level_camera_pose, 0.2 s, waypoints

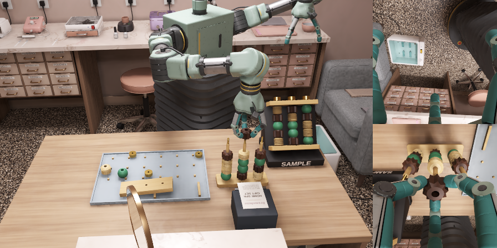R 181 645 942, 0 100 0, -89 0 46, 29, tips 0 -21 146, 20 11 146, -20 12 146. L 476 520 1477, 0 100 0, -78 0 -62, 142, tips 0 82 147, 71 -41 147, -71 -41 147. Base. Camera 859, -1 54 84, 100 2 0
R545661485500600500411500546029t500500500i500500500m500500500 L619630619500600500422500438142t500500500i500500500m500500500 B500500500

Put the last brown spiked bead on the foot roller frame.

R545667485500600500411500546014t500516492i478487487m523488487
